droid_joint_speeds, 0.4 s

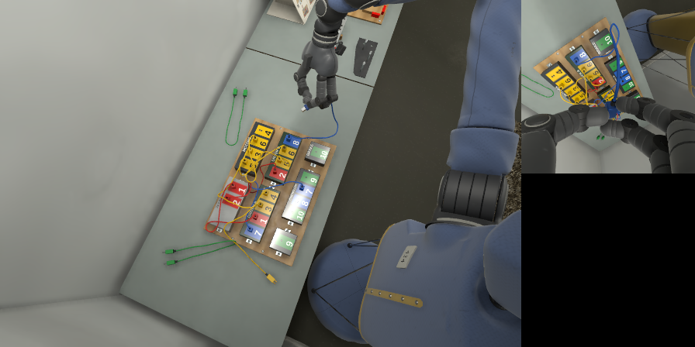R joints 151 69 -122 122 -83 46 2, 535 -365 1220, -3 39 -92, -81 53 25, 0, tips 0 -10 158, 15 19 164, -15 1 157. Torso joints 640. Base. Camera 443 117 2005, 17 -28 -95, -92 -39 -5

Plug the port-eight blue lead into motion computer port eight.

[-0.06, -0.62, -0.14, 0.01, -0.01, 0.20, -0.17, 1.00, 0.000, 0.000, 0.000, 0.000, 0.000, 0.000, 0.000, 0.000, 0.000, -0.005, 0.000, 0.000, 0.000]
